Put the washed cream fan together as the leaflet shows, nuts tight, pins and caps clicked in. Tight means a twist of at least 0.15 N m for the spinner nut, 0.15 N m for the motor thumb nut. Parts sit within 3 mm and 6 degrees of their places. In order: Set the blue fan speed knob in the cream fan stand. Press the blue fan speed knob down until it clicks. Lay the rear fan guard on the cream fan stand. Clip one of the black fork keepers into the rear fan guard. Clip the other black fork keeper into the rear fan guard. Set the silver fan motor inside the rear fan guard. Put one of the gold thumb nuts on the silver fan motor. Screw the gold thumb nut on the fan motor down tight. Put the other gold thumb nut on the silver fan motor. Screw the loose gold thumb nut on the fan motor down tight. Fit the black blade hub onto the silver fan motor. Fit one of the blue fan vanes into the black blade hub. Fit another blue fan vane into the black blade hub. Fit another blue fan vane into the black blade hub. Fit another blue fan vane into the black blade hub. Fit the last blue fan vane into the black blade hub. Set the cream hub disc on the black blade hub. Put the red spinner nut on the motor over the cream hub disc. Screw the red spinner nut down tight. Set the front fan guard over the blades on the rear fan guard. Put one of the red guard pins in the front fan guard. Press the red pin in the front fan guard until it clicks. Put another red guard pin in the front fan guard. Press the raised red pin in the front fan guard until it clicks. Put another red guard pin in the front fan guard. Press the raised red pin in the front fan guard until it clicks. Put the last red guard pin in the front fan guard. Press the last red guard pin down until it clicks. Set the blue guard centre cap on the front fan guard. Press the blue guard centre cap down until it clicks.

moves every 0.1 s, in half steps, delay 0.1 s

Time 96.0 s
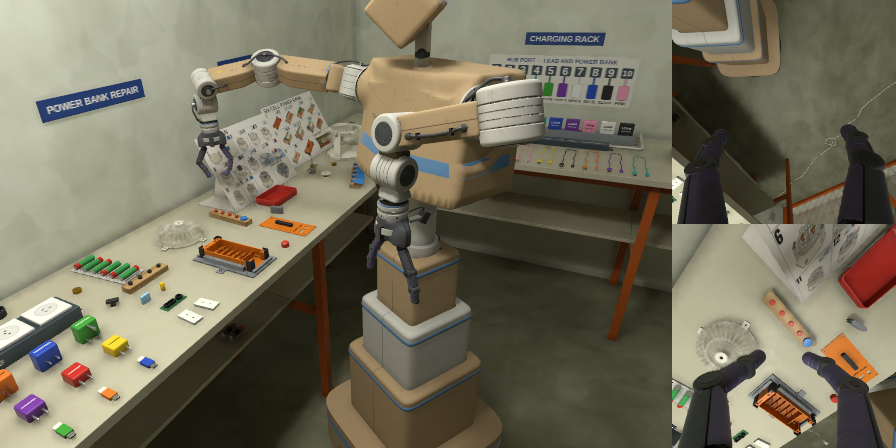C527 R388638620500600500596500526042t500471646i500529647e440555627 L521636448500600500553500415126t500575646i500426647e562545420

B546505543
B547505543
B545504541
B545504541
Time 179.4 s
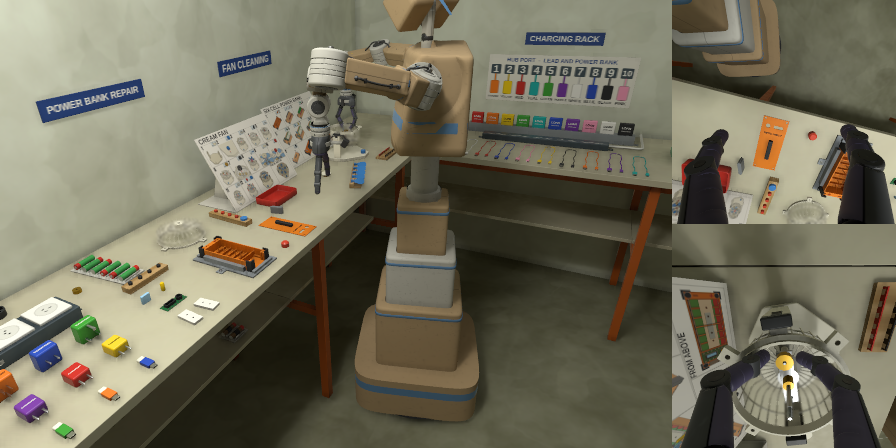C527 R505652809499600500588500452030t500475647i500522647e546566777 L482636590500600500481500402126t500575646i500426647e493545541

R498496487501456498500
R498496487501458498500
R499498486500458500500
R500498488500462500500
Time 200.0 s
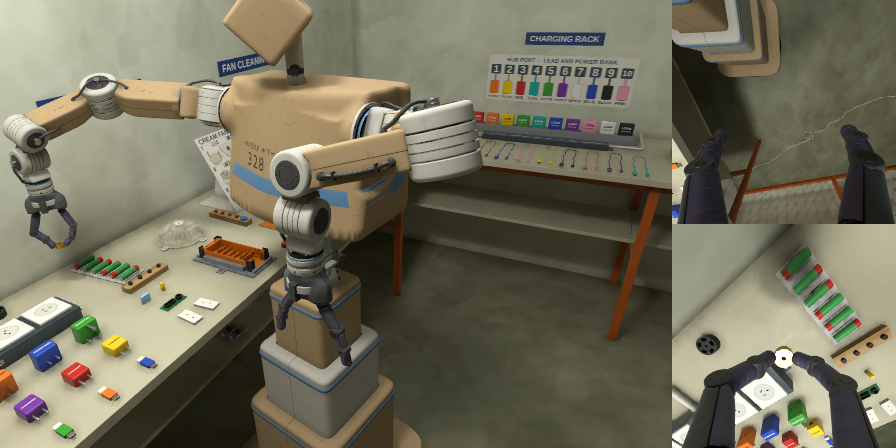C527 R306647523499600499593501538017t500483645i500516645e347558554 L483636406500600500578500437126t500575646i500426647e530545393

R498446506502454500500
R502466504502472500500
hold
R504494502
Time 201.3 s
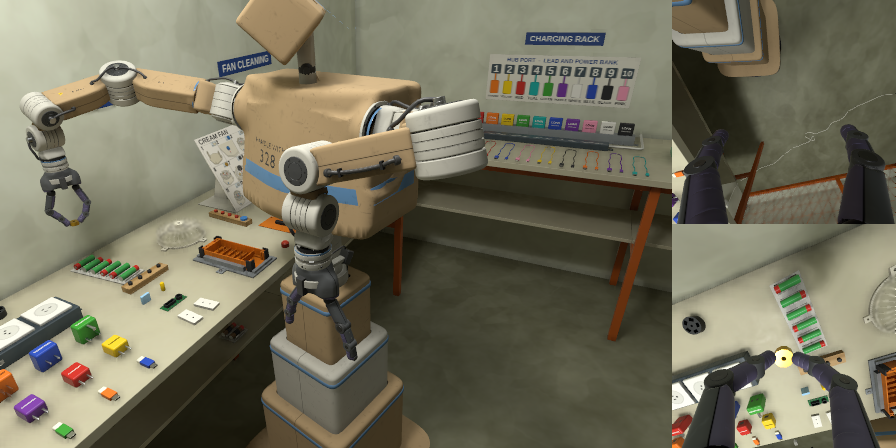C527 R312636535500600500577500564017t500483645i500516645e360551567 L486636410500600500575500434126t500575646i500426647e534545395

B448523461
B442526457
B438528453
B435530450
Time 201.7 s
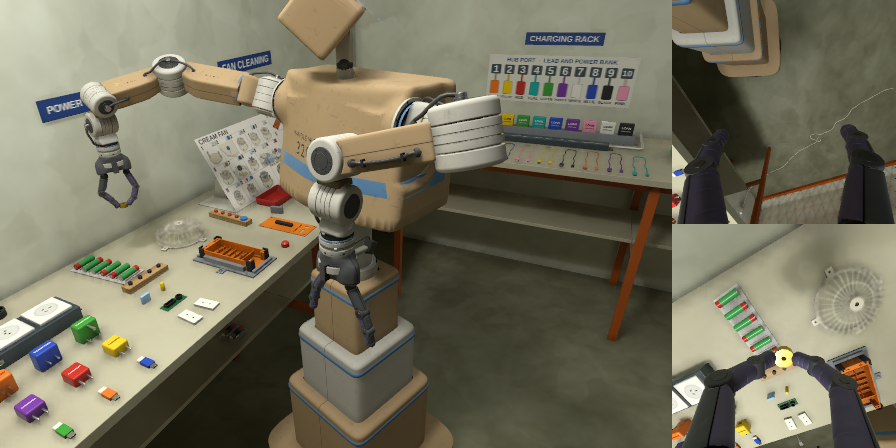C527 R339636566500600500584500554017t500483645i500516645e387551589 L496636420500600500567500426126t500575646i500426647e542545399

B434530450
B433531450
B433531450
B437529452
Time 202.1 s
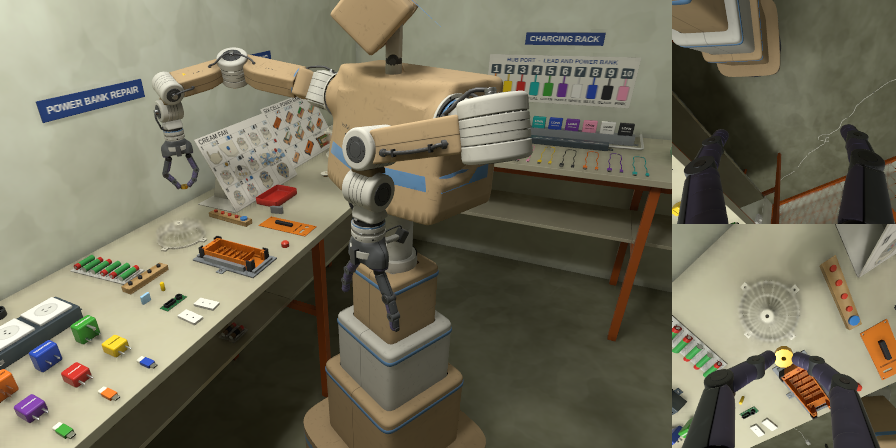C527 R376636598500600500591500541017t500483645i500516645e427551613 L510636431500600500555500417126t500575646i500426647e552545404

B440528454
B445526458
B448524461
B454520466
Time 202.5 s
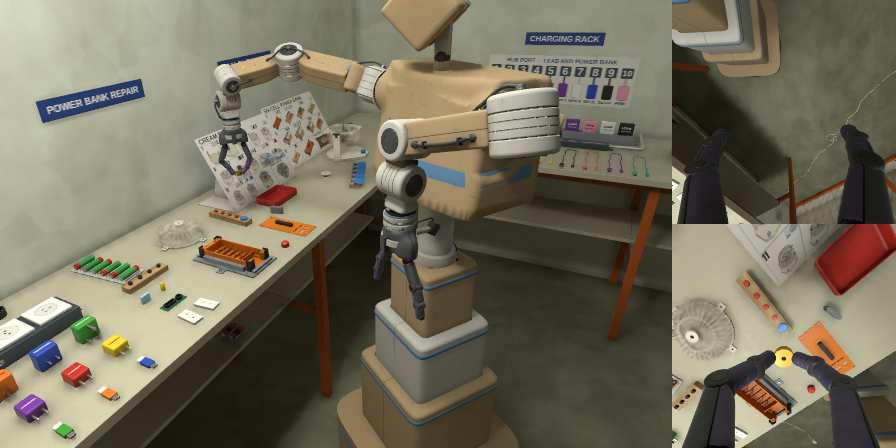C527 R409636620499600500595501530017t500483645i500516645e465552630 L523636439500600500545500411126t500575646i500426647e562545407

B461517471
B470513478
B478510483
B487506490
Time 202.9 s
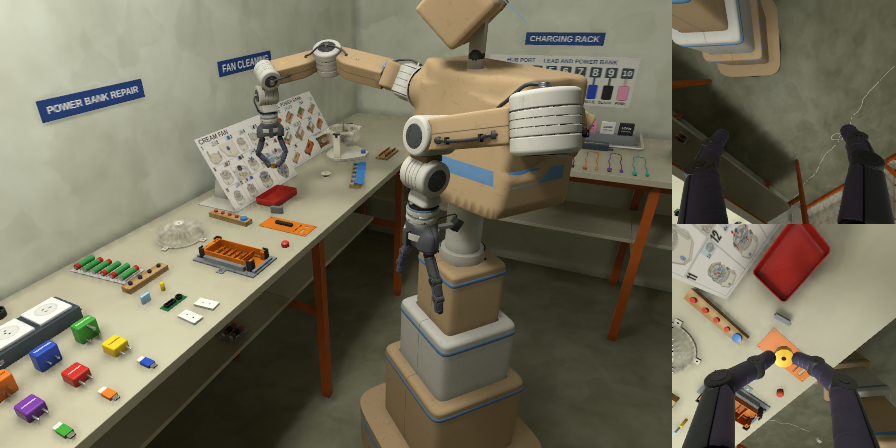C527 R440636635499600500598501521017t500483645i500516645e492552639 L535636444500600500536500407126t500575646i500426647e569545408

B495501495
B500494495
B502484488
B503474479
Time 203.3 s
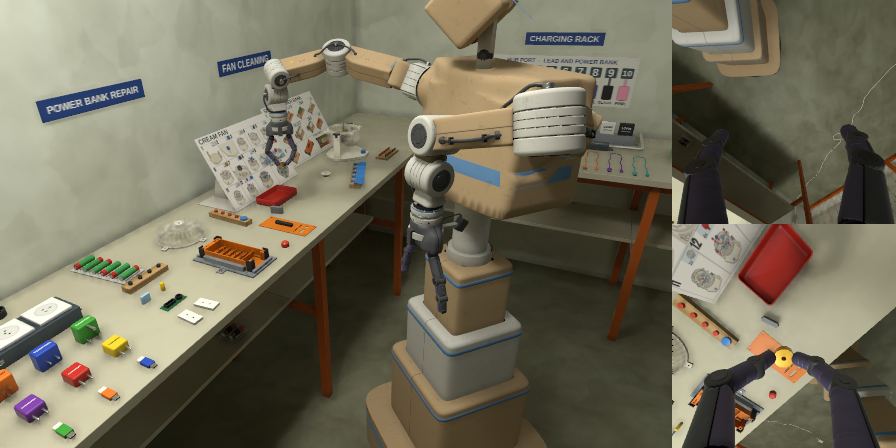C527 R445636638499600500598501519017t500483645i500516645e498552641 L536636444500600500534500406126t500575646i500426647e569545409

B504464472
B505455465
B505446458
B505441453
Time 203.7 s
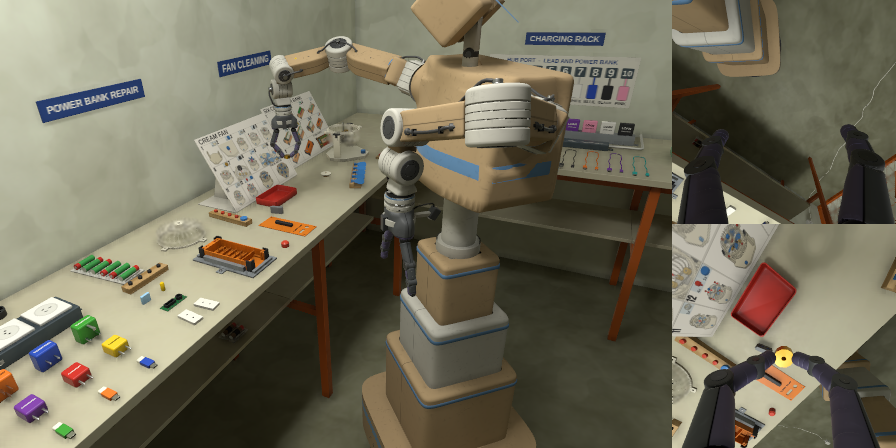C527 R448636662499600500599501511017t500483645i500516645e500552662 L523636462500600500526500404126t500575646i500426647e553545424

B505436449
B505431446
B505429444
B505428442
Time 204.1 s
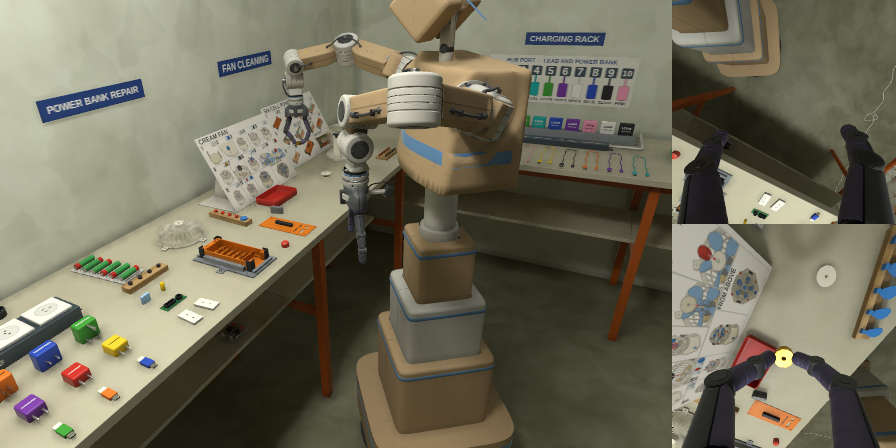C527 R457636705500600500600500496017t500483645i500516645e509551696 L503636496500600500513500401126t500575646i500426647e528545453

B505430444
B505432446
B504437450
B504443454
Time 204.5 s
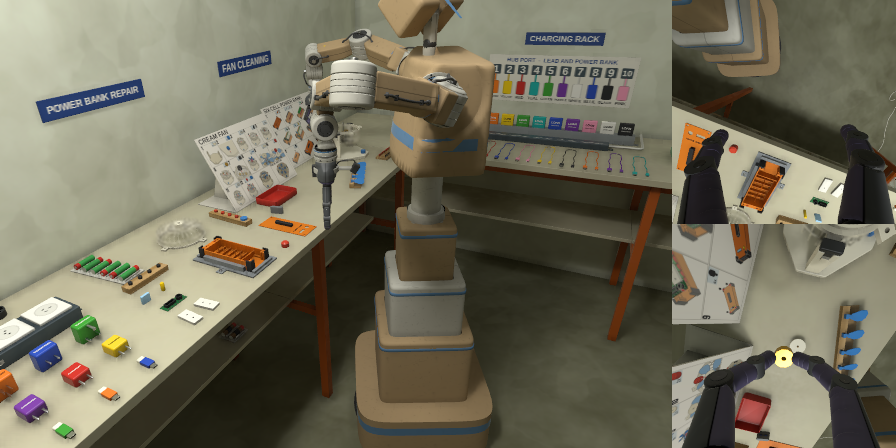C527 R474636751499600500598500480017t500483645i500516645e525551734 L486636538500600500496500400126t500575646i500426647e504545491

B504451461
B504457466
B503467474
B502477482
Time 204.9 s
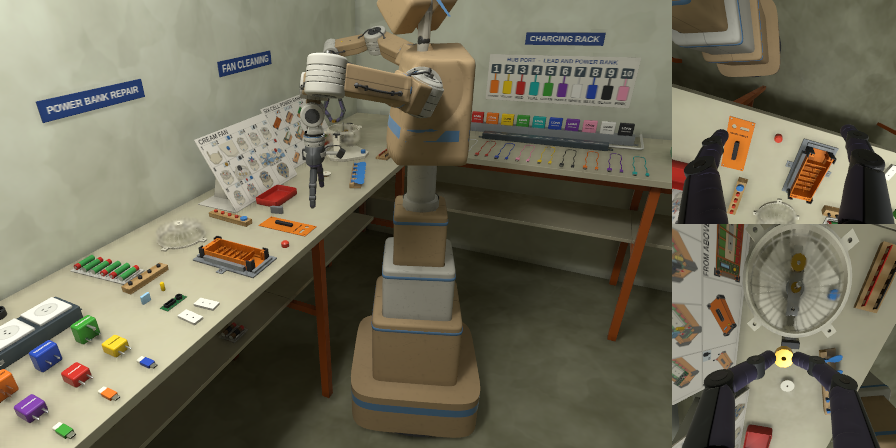C527 R492636782499600500595501469017t500483645i500516645e540551759 L478636568500600500485500401126t500575646i500426647e491545520

B501488491
hold
hold
hold
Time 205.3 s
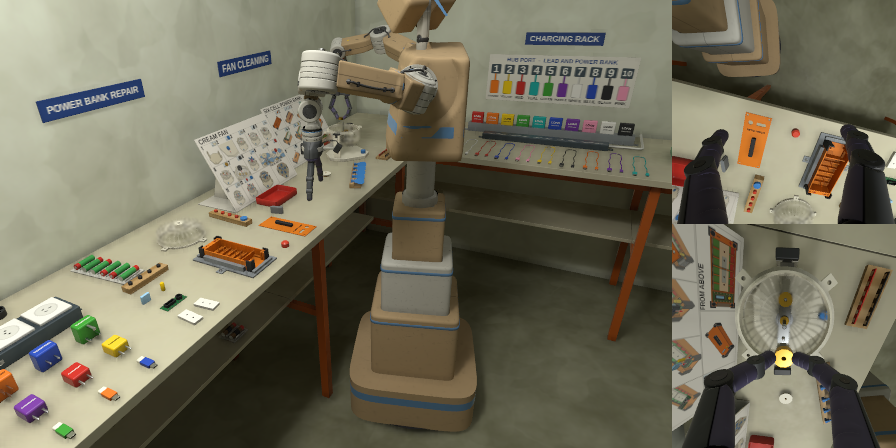C527 R498636791499600500594501466017t500483645i500516645e545551766 L477636578500600500481500402126t500575646i500426647e488546528

hold
hold
hold
hold
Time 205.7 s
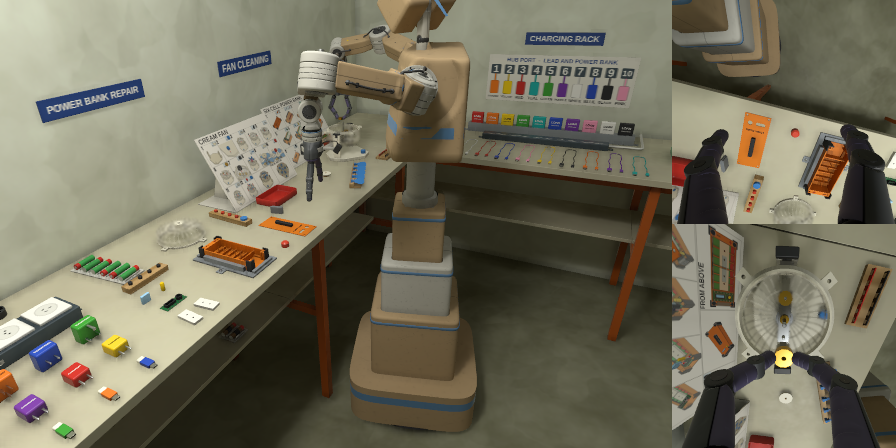C527 R498636790500600500594500466017t500483645i500516645e544551766 L477636578500600500481500402126t500575646i500426647e487545529

hold
hold
hold
R501512494500488500500
